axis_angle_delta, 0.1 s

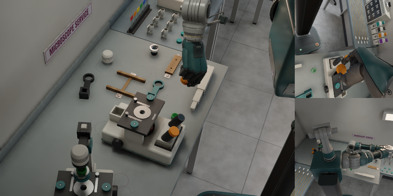R 306 -101 253, 29 -11 -95, -43 87 -23, 15, tips 15 26 124, 16 68 125, 7 45 63, -10 43 56, -22 42 51. Base. Camera 385 862 1186, 3 -68 -73, -99 -9 5

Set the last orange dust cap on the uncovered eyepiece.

position: -1.2 3.5 -0.5; rotation: -0.34 -0.02 0.94 12.2; gripper: 0.1; thumb: 0.3 1.5 -0.4; index: 0.2 -1.5 -0.4; middle: 0.0 -0.1 0.0; ring: 0.0 0.0 0.0; little: 0.0 0.0 0.0
base: 0.0 0.0 0.0
